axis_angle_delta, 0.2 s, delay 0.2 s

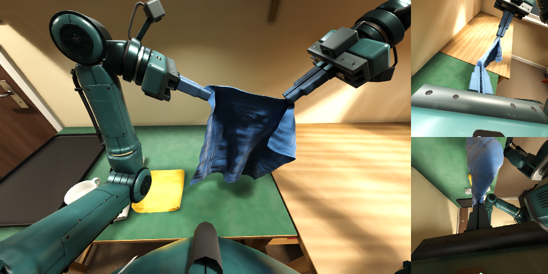R 400 -182 1185, -1 67 -74, -99 -13 -11, 2. L 415 4 1183, 21 -85 -49, -97 -23 -2, 2. Base. Head 0 40. Camera 114 0 1310, 77 0 -64, 0 -100 0

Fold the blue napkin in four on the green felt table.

right position: 0.0 -0.1 -0.4; rotation: 0.33 0.67 -0.67 0.7; gripper: 0.2
left position: 0.0 0.1 0.1; rotation: -0.32 0.00 -0.95 1.6; gripper: 0.0
base: 0.0 0.0 0.0
